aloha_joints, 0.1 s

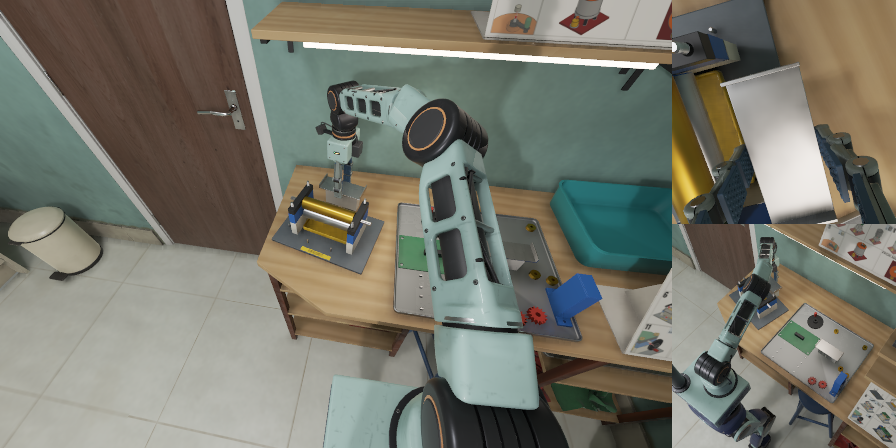R joints -3 67 39 53 -38 71 -39, 658 218 130, -1 0 -100, 96 -27 0, 59. Torso joints 405. Base. Camera -4 146 737, 63 9 -77, 14 -99 0
[-0.056, 1.161, 0.682, 0.920, -0.659, 1.246, -0.682, 0.43, 0.405, 0.000, 0.000, 0.000]

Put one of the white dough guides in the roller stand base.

[-0.055, 1.143, 0.680, 0.973, -0.656, 1.219, -0.652, 0.36, 0.405, 0.000, 0.000, 0.000]
